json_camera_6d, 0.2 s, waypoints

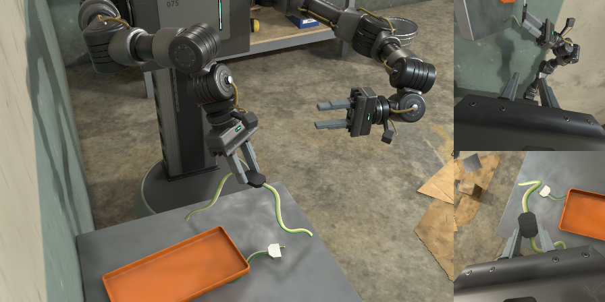R 44 46 1023, 37 85 37, -59 52 -62, 34. L 222 -82 1125, -99 11 -13, -1 -79 -61, 40. Camera 809, -2 -77 -64
{"right": {"position": [0.044, 0.046, 1.023], "rotation": [0.723, -0.007, -0.691, -0.587, 0.523, -0.619], "gripper": 0.034}, "left": {"position": [0.222, -0.082, 1.125], "rotation": [0.169, 0.600, -0.782, -0.005, -0.793, -0.610], "gripper": 0.040}}

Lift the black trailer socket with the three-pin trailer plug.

{"right": {"position": [0.060, -0.006, 1.039], "rotation": [0.720, -0.001, -0.694, -0.593, 0.520, -0.615], "gripper": 0.001}, "left": {"position": [0.222, -0.083, 1.125], "rotation": [0.169, 0.600, -0.782, -0.006, -0.793, -0.609], "gripper": 0.040}}
